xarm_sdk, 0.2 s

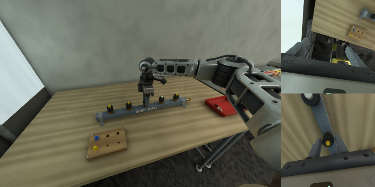R 507 -204 74, 0 0 -100, -99 17 0, 40. L 380 299 374, 0 0 -100, 0 -100 0, 110. Base. Head -20 34. Camera 123 -30 417, 77 -28 -57, -34 -94 0
right.set_servo_cartesian([506.9, -203.6, 73.9, -179.9, 0.1, -99.7])
right.set_gripper_position(309)
left.set_servo_cartesian([379.8, 299.5, 373.6, 180.0, -0.1, 0.1])
left.set_gripper_position(850)
base.move(0.0, 0.0, 0.0)
head.move(-20.1, 34.5)

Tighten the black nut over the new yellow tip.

right.set_servo_cartesian([507.5, -203.8, 74.0, -179.9, 0.1, -71.0])
left.set_servo_cartesian([379.8, 299.5, 373.4, 180.0, -0.1, 0.1])
